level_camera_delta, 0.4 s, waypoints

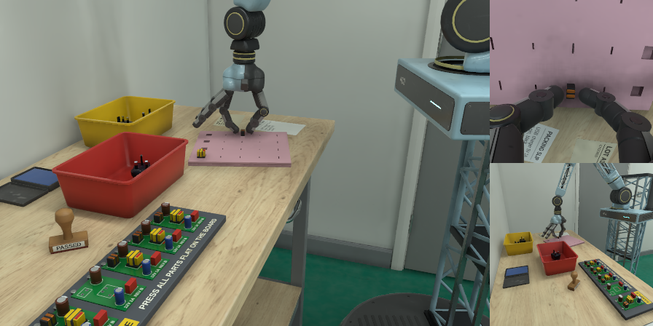R -7 392 1202, -2 100 -1, -100 -2 3, 17, tips 0 -21 176, 30 125 157, 0 19 178, -30 124 157. Camera 431, 0 39 92, 100 0 0

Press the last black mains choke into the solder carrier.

R500501500500501500493t500503501i500500500m500495500r500500501
